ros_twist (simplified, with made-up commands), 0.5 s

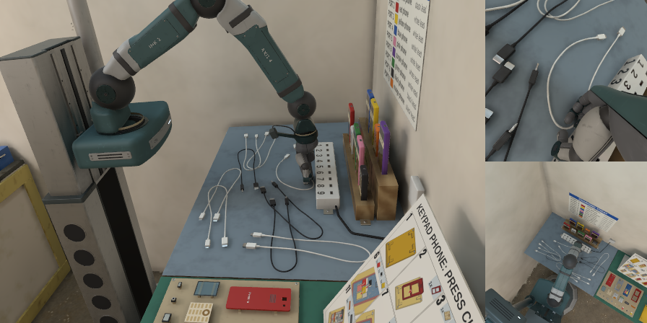R 552 9 12, 7 -60 -80, 6 80 -59, 5, tips 18 31 106, 19 59 106, 7 43 72. Base. Camera 521 -946 606, -13 88 -46, 99 10 -11

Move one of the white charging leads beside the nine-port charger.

twist: {linear: {x: 0.000, y: 0.001, z: 0.015}, angular: {x: 0.00, y: 0.00, z: 0.00}}
gripper: {position: 0.013}
thumb: {thumb_x: 0.000, thumb_y: 0.000, thumb_z: 0.000}
index: {index_x: -0.002, index_y: 0.010, index_z: 0.002}
middle: {middle_x: 0.000, middle_y: 0.002, middle_z: 0.002}
cmd_vel: {linear: {x: 0.000, y: 0.000}, angular: {z: 0.000}}
